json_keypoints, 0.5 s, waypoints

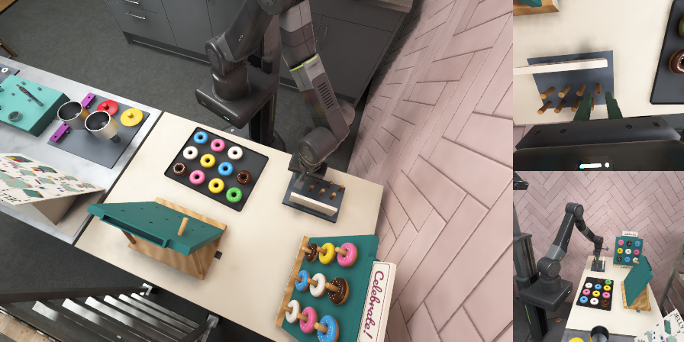R 244 474 95, 0 0 -100, 27 -96 0, 26. Base. Camera 597 552 888, -32 -26 -91, -60 80 -1
{"arm": {"points": [243.9, 473.9, 215.2, 237.8, 495.9, 95.2, 250.0, 451.8, 95.2]}, "base": [0.0, 0.0, 0.000]}

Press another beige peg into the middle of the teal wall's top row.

{"arm": {"points": [244.7, 474.9, 163.9, 242.1, 484.5, 43.9, 247.4, 465.2, 43.9]}, "base": [-0.1, 0.3, 0.000]}
